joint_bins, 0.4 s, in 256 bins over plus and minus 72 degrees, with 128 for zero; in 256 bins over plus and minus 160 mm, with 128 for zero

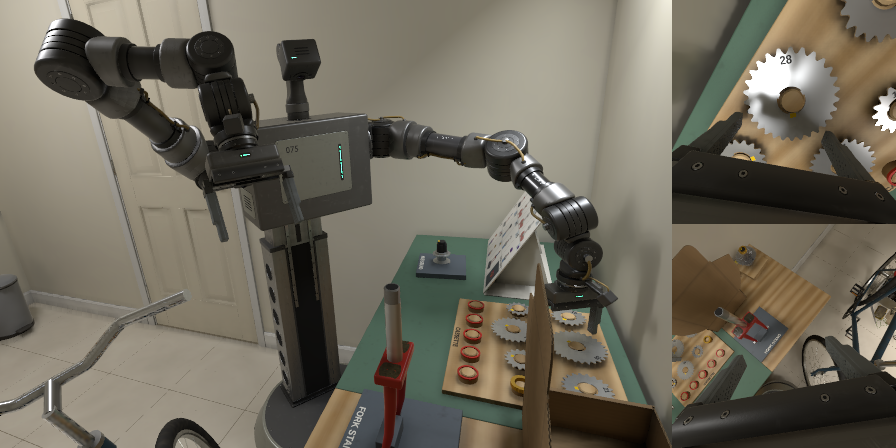R joints 145 39 -121 121 -68 9 -12, 530 -281 1195, 50 0 -87, 0 -100 0, 110. L joints 87 25 -124 51 -60 19 -83, 642 372 800, 0 1 -100, -42 -91 -1, 110. Torso joints 735. Base. Camera 1102 -436 1390, -84 42 -33, 47 88 -8

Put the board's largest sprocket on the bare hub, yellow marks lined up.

128 128 128 128 128 128 128 255 144 138 136 151 118 121 139 255 128 128 128 128
